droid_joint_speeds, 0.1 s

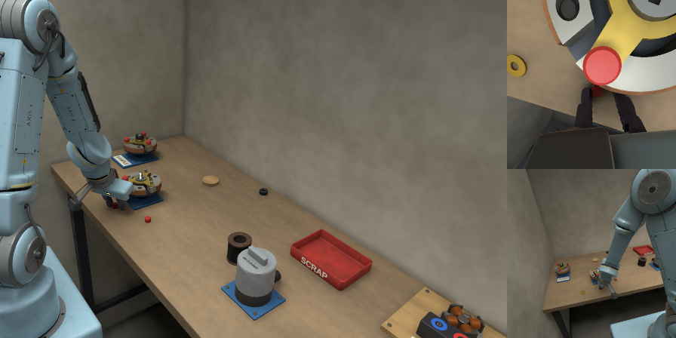R joints -45 19 -9 144 -23 -1 30, 350 209 15, 28 15 -95, 50 -86 1, 28. Torso joints 431. Camera -22 -714 633, 62 64 -46, 75 -66 9

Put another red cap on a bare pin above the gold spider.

[0.31, -0.02, 0.28, 0.01, -0.03, -0.03, 0.00, 1.00, 0.000]
